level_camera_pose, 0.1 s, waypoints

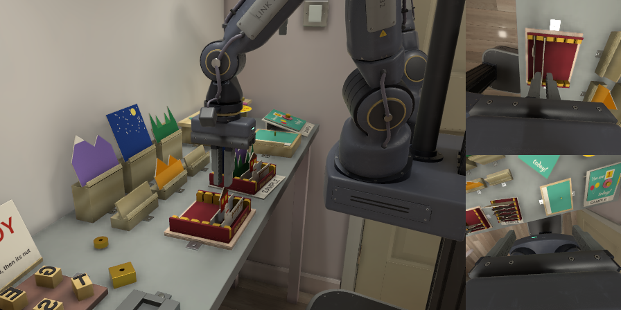R 109 52 1076, 0 100 0, 49 0 87, 110. L -17 304 684, -1 100 0, -94 0 35, 10. Camera 1203, 0 35 94, 100 -1 0
R527513519500600500549500587110 L496576421499600500406500535010

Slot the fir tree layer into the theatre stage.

L493566426500600501406500535010
